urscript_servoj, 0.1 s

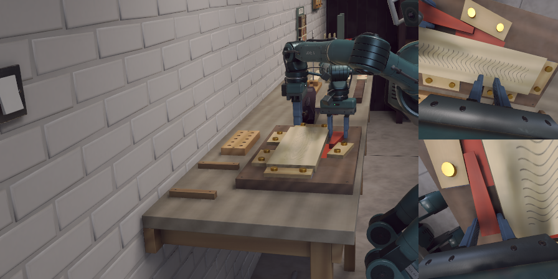R joints 89 4 -85 107 -89 95 19, 313 64 47, 0 0 -100, 99 -11 0, 39. L joints 131 52 -120 108 115 -86 49, 420 246 139, 0 -1 -100, 0 100 -1, 22. Torso joints 255. Base. Camera 186 1796 523, 31 -91 -27, -95 -30 -6
servoj([1.5620, 0.0723, -1.4809, 1.8662, -1.5495, 1.6589, 0.3344]) # right
rq_move(165) # right
servoj([2.2930, 0.9031, -2.0996, 1.8902, 2.0028, -1.5065, 0.8533]) # left
rq_move(203) # left
set_torso([0.255])
set_base([0.000, 0.000, 0.0000])

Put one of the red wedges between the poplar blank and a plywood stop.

servoj([1.5613, 0.0721, -1.4826, 1.8665, -1.5509, 1.6575, 0.3347]) # right
rq_move(140) # right
